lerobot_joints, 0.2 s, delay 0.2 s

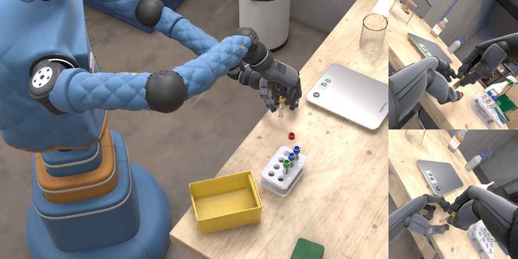R joints 121 34 -122 90 72 -67 78, 649 -260 77, -4 -9 -100, 94 -33 -1, 6, tips 16 33 123, 24 53 124, 6 59 124, -14 43 57. L joints 65 -13 -69 42 41 2 94, 649 -259 42, 3 -99 -10, -100 -3 0, 36, tips 17 -21 124, 26 -73 125, 6 -73 125, -13 -40 67. Torso joints 308. Camera 314 -1375 1409, 5 62 -78, 98 -17 -7
{"right_j1.pos": 121.4, "right_j2.pos": 34.4, "right_j3.pos": -122.2, "right_j4.pos": 89.5, "right_j5.pos": 72.0, "right_j6.pos": -66.6, "right_j7.pos": 77.9, "right_grip.pos": 7, "right_thumb_x.pos": 16.3, "right_thumb_y.pos": 33.2, "right_thumb_z.pos": 123.4, "right_index_x.pos": 24.0, "right_index_y.pos": 52.9, "right_index_z.pos": 124.1, "right_middle_x.pos": 5.6, "right_middle_y.pos": 59.0, "right_middle_z.pos": 124.5, "right_ring_x.pos": -13.6, "right_ring_y.pos": 42.9, "right_ring_z.pos": 56.5, "left_j1.pos": 65.3, "left_j2.pos": -13.5, "left_j3.pos": -68.5, "left_j4.pos": 41.6, "left_j5.pos": 41.2, "left_j6.pos": 1.5, "left_j7.pos": 93.6, "left_grip.pos": 38, "left_thumb_x.pos": 16.7, "left_thumb_y.pos": -20.6, "left_thumb_z.pos": 123.8, "left_index_x.pos": 25.9, "left_index_y.pos": -73.1, "left_index_z.pos": 124.5, "left_middle_x.pos": 5.6, "left_middle_y.pos": -73.4, "left_middle_z.pos": 124.5, "left_ring_x.pos": -13.1, "left_ring_y.pos": -40.2, "left_ring_z.pos": 67.1, "t1.pos": 307.9}

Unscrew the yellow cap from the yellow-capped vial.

{"right_j1.pos": 119.5, "right_j2.pos": 22.0, "right_j3.pos": -124.3, "right_j4.pos": 77.5, "right_j5.pos": 76.1, "right_j6.pos": -80.6, "right_j7.pos": 76.6, "right_grip.pos": 0, "right_thumb_x.pos": 16.9, "right_thumb_y.pos": 41.2, "right_thumb_z.pos": 121.3, "right_index_x.pos": 24.1, "right_index_y.pos": 52.3, "right_index_z.pos": 124.1, "right_middle_x.pos": 5.6, "right_middle_y.pos": 51.0, "right_middle_z.pos": 121.5, "right_ring_x.pos": -13.4, "right_ring_y.pos": 42.7, "right_ring_z.pos": 56.6, "left_j1.pos": 65.0, "left_j2.pos": -12.8, "left_j3.pos": -68.0, "left_j4.pos": 42.8, "left_j5.pos": 41.0, "left_j6.pos": 0.9, "left_j7.pos": 93.3, "left_grip.pos": 37, "left_thumb_x.pos": 16.9, "left_thumb_y.pos": -20.7, "left_thumb_z.pos": 123.9, "left_index_x.pos": 25.5, "left_index_y.pos": -73.2, "left_index_z.pos": 124.5, "left_middle_x.pos": 5.6, "left_middle_y.pos": -73.0, "left_middle_z.pos": 124.5, "left_ring_x.pos": -13.2, "left_ring_y.pos": -40.3, "left_ring_z.pos": 66.6, "t1.pos": 308.0}
